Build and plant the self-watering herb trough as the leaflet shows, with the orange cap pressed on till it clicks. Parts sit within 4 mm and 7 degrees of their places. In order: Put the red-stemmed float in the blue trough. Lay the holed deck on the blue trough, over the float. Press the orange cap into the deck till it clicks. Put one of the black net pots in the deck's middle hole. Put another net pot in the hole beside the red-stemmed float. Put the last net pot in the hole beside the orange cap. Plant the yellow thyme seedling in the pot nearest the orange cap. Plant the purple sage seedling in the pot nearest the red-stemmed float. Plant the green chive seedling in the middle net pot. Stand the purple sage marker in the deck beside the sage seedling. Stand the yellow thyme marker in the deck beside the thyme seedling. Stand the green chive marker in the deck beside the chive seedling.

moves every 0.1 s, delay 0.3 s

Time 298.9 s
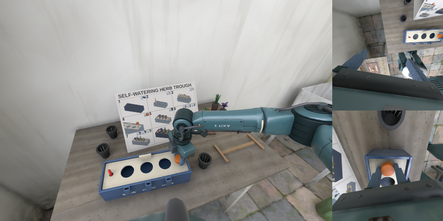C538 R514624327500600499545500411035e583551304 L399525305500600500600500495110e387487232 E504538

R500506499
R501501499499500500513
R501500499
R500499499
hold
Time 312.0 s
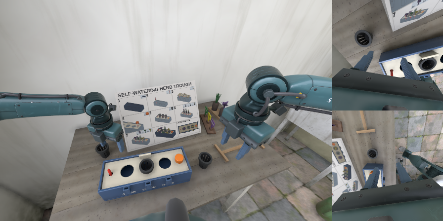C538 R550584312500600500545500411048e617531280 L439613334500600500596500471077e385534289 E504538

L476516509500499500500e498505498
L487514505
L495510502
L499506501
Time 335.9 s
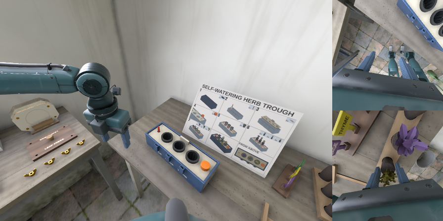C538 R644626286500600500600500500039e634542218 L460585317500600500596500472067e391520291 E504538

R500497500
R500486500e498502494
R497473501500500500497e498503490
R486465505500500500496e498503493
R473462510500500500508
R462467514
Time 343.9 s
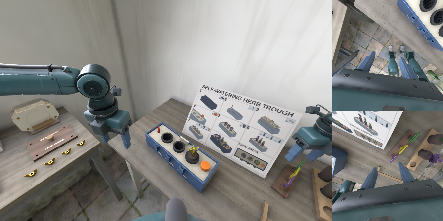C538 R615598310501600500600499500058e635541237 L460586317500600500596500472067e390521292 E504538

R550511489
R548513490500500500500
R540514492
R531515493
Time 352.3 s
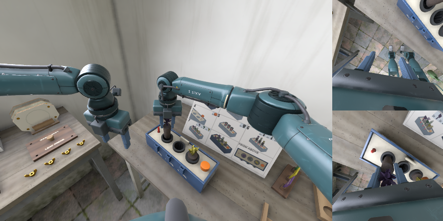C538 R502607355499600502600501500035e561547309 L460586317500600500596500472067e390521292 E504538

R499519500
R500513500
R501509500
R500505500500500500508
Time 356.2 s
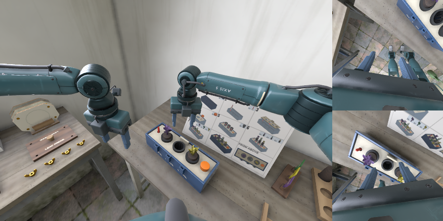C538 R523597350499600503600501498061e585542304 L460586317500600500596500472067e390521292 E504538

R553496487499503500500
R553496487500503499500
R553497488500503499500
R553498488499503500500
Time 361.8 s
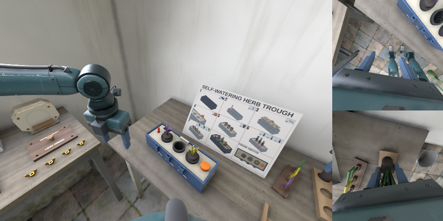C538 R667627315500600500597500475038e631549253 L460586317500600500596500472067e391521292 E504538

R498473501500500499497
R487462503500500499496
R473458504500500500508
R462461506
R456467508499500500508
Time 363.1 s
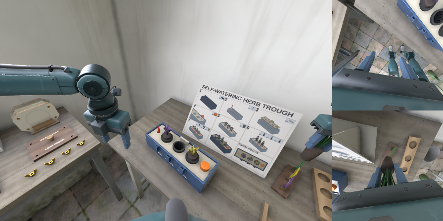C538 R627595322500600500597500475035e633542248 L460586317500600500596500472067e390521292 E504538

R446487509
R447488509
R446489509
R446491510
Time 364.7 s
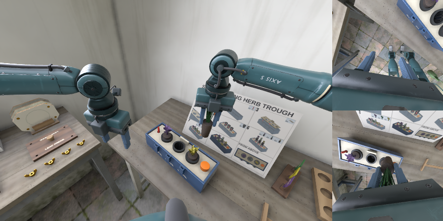C538 R532584340500600500597500475035e593537300 L460586317500600500596500472067e391520291 E504538

R482530503500500501500
R492522501
R498513500
R500507500
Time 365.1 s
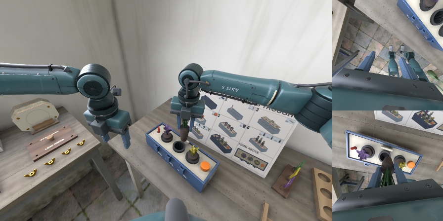C538 R516597342500600500597500475035e581543305 L460586317500600500596500472067e391520291 E504538

hold
hold
hold
R501510501500500501500
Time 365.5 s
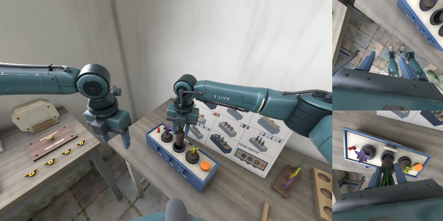C538 R515602343500600500597500475035e580545305 L460586317500600500596500472067e391520291 E504538

R501521502500500502500
R501528501500500502500
R500527501
R500524500
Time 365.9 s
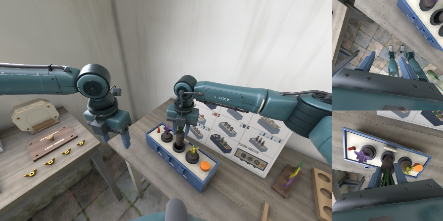C538 R515605343499600500597501475035e581547305 L460586317500600500596500472067e391520292 E504538

R499519500
R500513500
R500508500
R500504500
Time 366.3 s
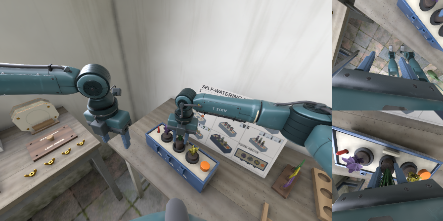C538 R516616343498600500597502475035e580553304 L460586317500600500596500472067e391520291 E504538

R500502500
R500501500500500500508
R500500500
hold
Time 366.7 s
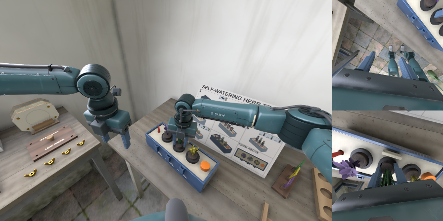C538 R515620343498600500597502475035e580554304 L460586317500600500596500472067e391520291 E504538

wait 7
R500501500500500500527
hold
hold
hold
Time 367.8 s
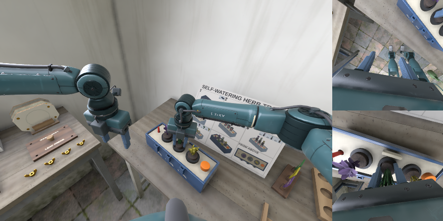C538 R515620343498600500597502475034e580554304 L460586317500600500596500472067e391520291 E504538

hold
hold
hold
hold
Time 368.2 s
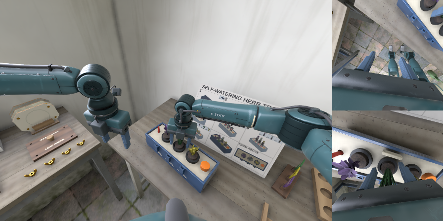C538 R515620343498600500597502475061e580554304 L460586317500600500596500472067e391520291 E504538

R500490500 L490494495
R500479500 L479488490
R500472500 L467486484
R500469499 L462489482
R500464500 L469499485
R502461499 L480510490
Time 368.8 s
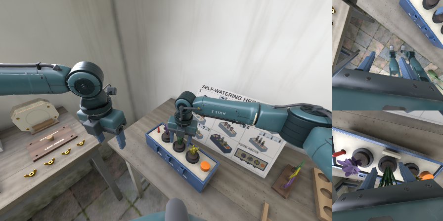C538 R515614343497600500597503475061e581551305 L454583314500600500596500472067e383521283 E504538

R516465494500501500500 L490512495
R532472489500503500500 L496509499
R544484484500505500500 L500505500
R549494482499508499495e544495477
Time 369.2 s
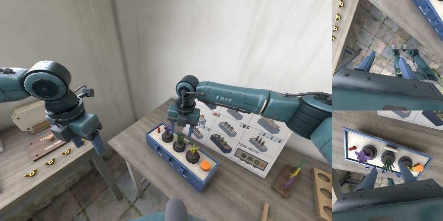C538 R517598343497600501597503475061e585543304 L442584308501600500596499472067e376526274 E504538

R551501481499510499500e543497472 L500501500
R551504481500511499489e542499469
R550506481500512500500
R550507481499512500493
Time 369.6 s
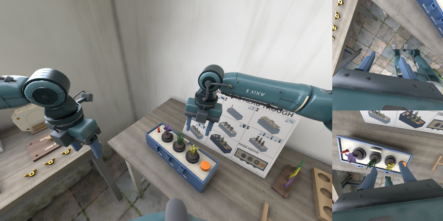C538 R536593336498600501594502465056e603541294 L442586308500600500596500472067e375527274 E504538

R551508481499512499500
R550509481499512499493
R550510481499512499500
R550511482499512499493
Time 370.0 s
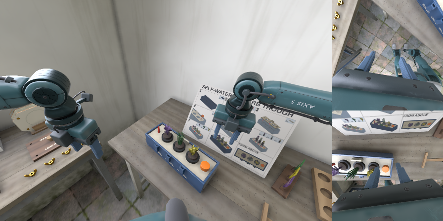C538 R558595327498600501586502449042e619542278 L442586308500600500596500472067e375527274 E504538

R550512482500511499500
R549514481500512499500
R548515482499512499500
R549516482499511500500
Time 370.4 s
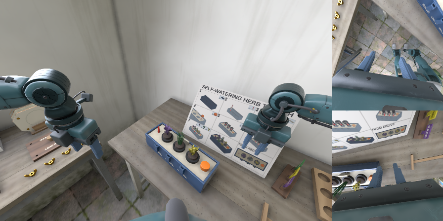C538 R580600319499600501575501434028e630543259 L442586308500600500596500472067e375527274 E504538

R548518482500509500500
R546520483500508499497
R538521486500505499497
R529521490
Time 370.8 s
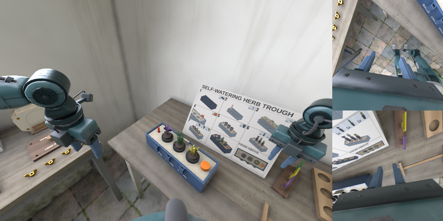C538 R602606311499600500563500423028e634543242 L442586308500600500596500472067e375527274 E504538

R517517494
R508512497
R503506499
R501503500
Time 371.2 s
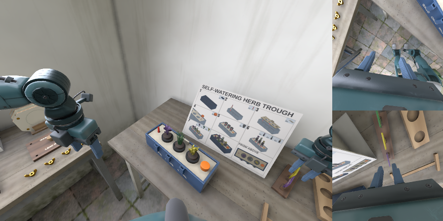C538 R617615305500600500559500419025e635543234 L442586308500600500596500472067e375527274 E504538

hold
hold
hold
R496509502
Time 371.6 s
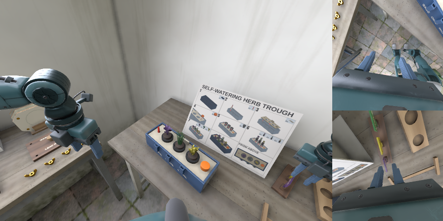C538 R618618304500600500559500419025e635543234 L442586308500600500596500472067e375527274 E504538

R494519504
R496521503
R499518501
R500512500
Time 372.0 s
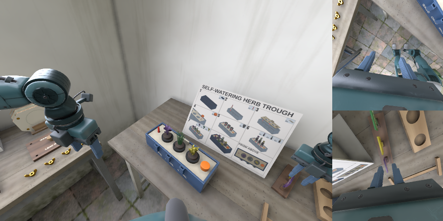C538 R617622305501600500559500419025e635544237 L442586308500600500596500472067e375527274 E504538

R500507500
R500504500
hold
R500501500
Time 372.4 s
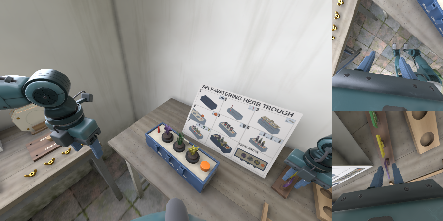C538 R616628306501600500559500419025e635545239 L442586308500600500596500472067e375527274 E504538

R500500500500500500475
hold
hold
hold
hold
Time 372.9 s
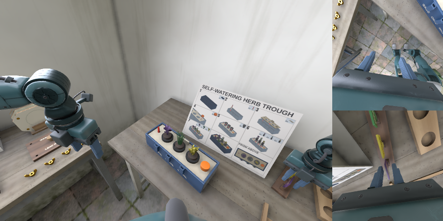C538 R616628306501600500559500419021e635545239 L442586308500600500596500472067e375527274 E504538

hold
hold
hold
R500491500
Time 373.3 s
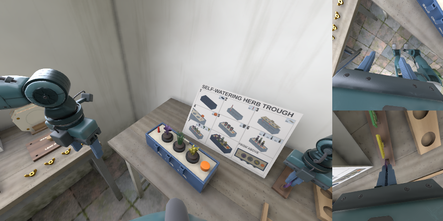C538 R616628306501600500559500419003e635545239 L442586308500600500596500472067e375527274 E504538

R498481500
R491471503500499500500
R482465506499498500500
R470464509499495500500
R462467511500491500500e498497520
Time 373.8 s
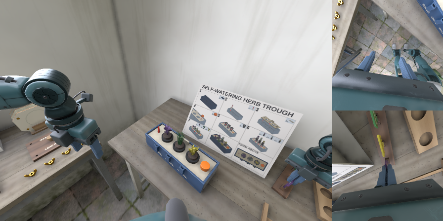C538 R616623306501600500559500419003e635544237 L442586308500600500596500472067e375527274 E504538

R459470512500487500500e497496526
R458472513500484501500e495496530
R459476513500482501500
R460478512500482500500
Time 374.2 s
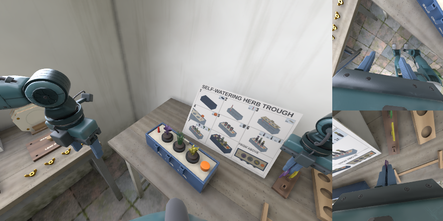C538 R602608310501600500567500426003e634543245 L442586308500600500596500472067e375527274 E504538

R460479512500482500500
R460479512500481500500
R460481512500481500500
R459482512500482500500
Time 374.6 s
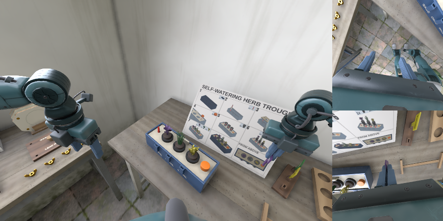C538 R584597316501600500584500446003e630541259 L442586308500600500596500472067e375527274 E504538

R458483513500482501500e478491536
R458484513500482501500
R459485513500482500500
R458486513500482500500
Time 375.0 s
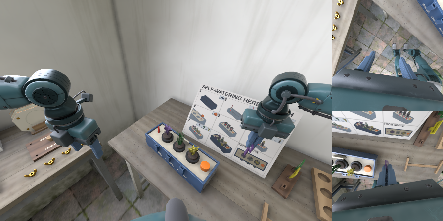C538 R566589321501600500596499471003e622539275 L442586308500600500596500472067e375527274 E504538

R457487513500481500500
R457489513500481500500
R457491513500482501500
R456492513500482501500
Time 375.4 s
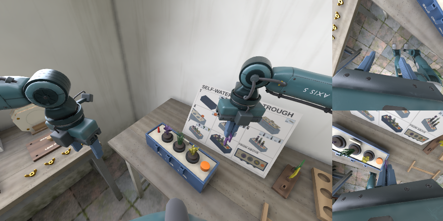C538 R548582327501600500600499499003e609536289 L442586308500600500596500472067e375527274 E504538

R456495513501482500500
R456497514501482500500
R456501514500482501500
R456505513500482501500
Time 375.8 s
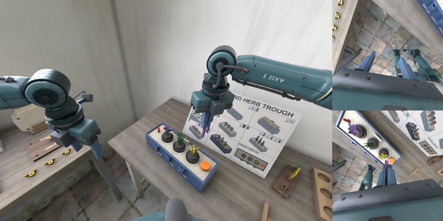C538 R529578332500600499596500527003e592534300 L442586308500600500596500472067e375527274 E504538

R456512513501482501500
R456518514501482500500
R460528512500485500500
R466538510500488501500
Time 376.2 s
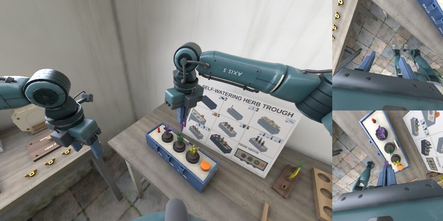C538 R509580338500600499585500552003e574535307 L442586308500600500596500472067e375527274 E504538

R476543508501492501500
R486543505501496500500
R493534502
R497524501
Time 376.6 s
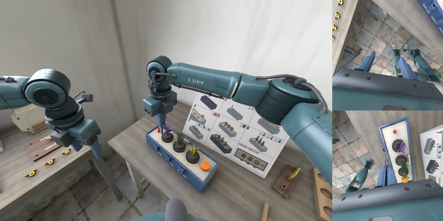C538 R493593343500600499572500569003e558542309 L442586308500600500596500472067e376527274 E504538

R500514501
R501507500
R500503500
R500501500
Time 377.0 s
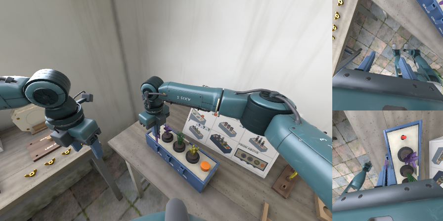C538 R490606344501600500571500571003e555547309 L442586308500600500596500472067e375527274 E504538

hold
hold
R499501501
R498503501500499501500
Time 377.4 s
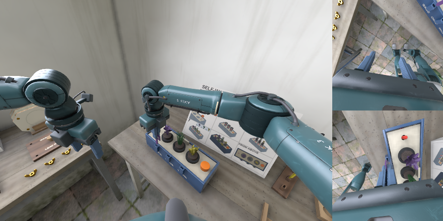C538 R490607344501600500571500571003e555548309 L442586308500600500596500472067e375527274 E504538

R498505501
R500504500
R500503500
hold
hold
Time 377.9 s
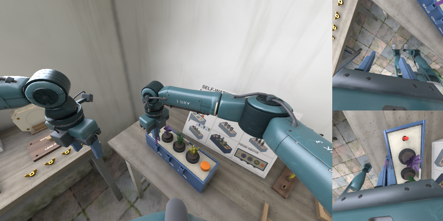C538 R489609345500600500570500571003e555549308 L442586308500600500596500472067e375527274 E504538

hold
R500500500
R500501500
R500502500
R500504500
R500505500
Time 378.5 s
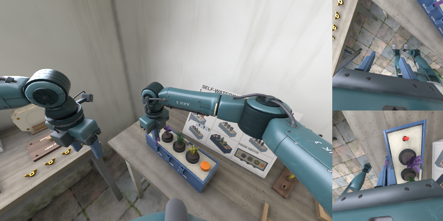C538 R489609345500600500570500571003e555549308 L442586308500600500596500472067e375527274 E504538

R500506500
R500506500
R500505500
R500505500
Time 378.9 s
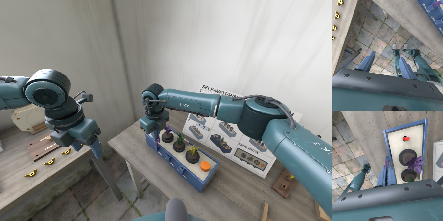C538 R490611345500600500570500571003e555550308 L442586308500600500596500472067e375527274 E504538

R500505500
R500505500
R500505500
R500505500
